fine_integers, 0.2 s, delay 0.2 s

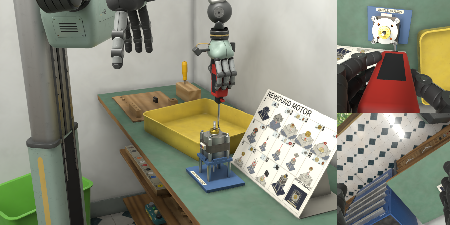R 361 -560 1349, 0 0 -100, 0 100 0, 126, tips 0 -75 145, 23 74 147, 0 74 147, -23 74 147. L 487 25 1128, 1 -3 -100, -54 84 -3, 35, tips 0 26 144, 23 -25 146, 0 -27 147, -23 -24 146. Base. Camera 628 -1426 1528, -20 92 -32, 98 20 -3
36144,-56023,134869,-9,-31401,-32,12610,0,-7531,14509,2303,7365,14673,0,7365,14673,-2303,7365,14673,48745,2496,112777,-8838,30128,-424,3509,0,2564,14399,2303,-2477,14615,0,-2715,14651,-2303,-2391,14621,0,0,0

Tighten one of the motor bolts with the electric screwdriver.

36200,-56038,134867,-6,-31397,-14,12610,0,-7528,14510,2303,7360,14675,0,7360,14675,-2303,7360,14675,48797,2411,112405,-8810,30113,-488,2068,0,-1136,12599,2303,-185,13815,0,-123,13755,-2303,-104,13736,0,-9,1
